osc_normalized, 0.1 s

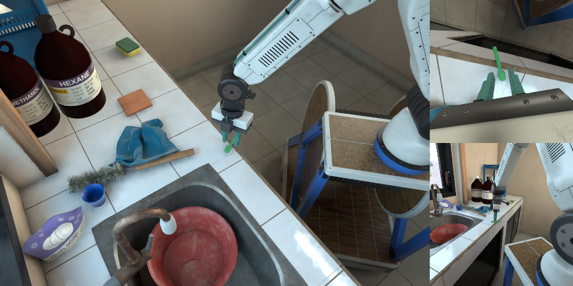R 291 -556 833, 5 2 -100, 30 95 4, 30. Camera 866 -503 1555, -60 -11 -79, -19 98 1

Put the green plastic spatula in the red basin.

[-0.070, 0.032, 0.059, 0.071, -0.144, -0.119, 0.46]
